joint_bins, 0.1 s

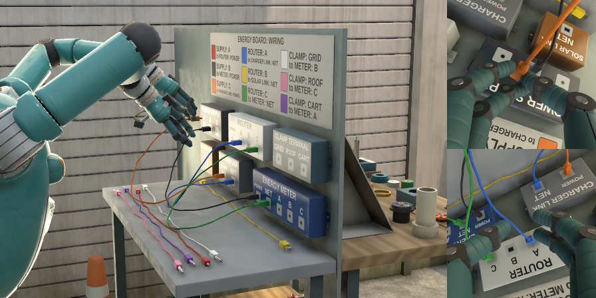R joints 145 32 -98 101 79 -74 36, 526 78 209, 67 0 -74, 29 92 26, 24, tips 0 -21 146, 12 20 147, -12 21 147. L joints 143 88 -111 111 81 -54 -12, 604 284 243, 68 -5 -73, -24 93 -28, 0, tips 0 8 144, 12 -14 147, -12 3 144. Torso joints 425. Base. Camera 27 -1535 510, 34 92 -19, 94 -35 -1

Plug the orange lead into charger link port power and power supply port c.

128 128 128 128 128 128 128 48 128 128 128 128 128 128 128 128 128 124 122 128 126 126 130 132 0 128 128 128 128 128 128 128 128 128 128 128 128 128
